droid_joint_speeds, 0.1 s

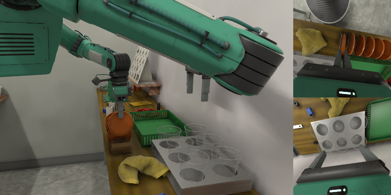R joints 63 26 -67 96 66 -102 80, 588 -89 276, 0 1 -100, 29 96 1, 108. L joints 62 43 -94 124 59 -82 67, 403 144 164, 1 -1 -100, 29 96 -1, 6. Torso joints 817. Base. Camera 45 -685 452, 49 84 -23, 87 -50 0

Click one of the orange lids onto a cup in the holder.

[0.00, 0.00, 0.00, 0.00, 0.00, 0.00, 0.00, 0.02, 0.00, 0.00, 0.00, 0.00, 0.00, 0.00, 0.00, 0.94, 0.000, 0.000, 0.000, 0.00]
